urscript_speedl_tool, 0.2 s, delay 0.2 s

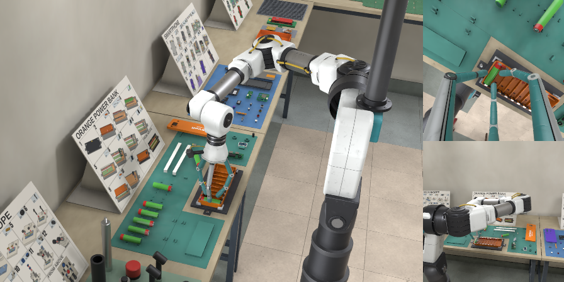R 69 1187 1491, -1 100 -5, 23 5 97, 31, tips 0 -23 199, 18 12 199, -18 11 199. Base. Camera 1227, 3 55 84, 100 -6 0

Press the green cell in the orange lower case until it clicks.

speedl(in_tool([-0.003, -0.001, 0.040, 0.00, 0.00, 0.00]), a=5)
rq_move(207)
set_thumb([0.000, 0.000, 0.000])
set_index([0.000, 0.000, 0.000])
set_middle([0.000, 0.000, 0.000])
set_base([0.000, 0.000, 0.00])
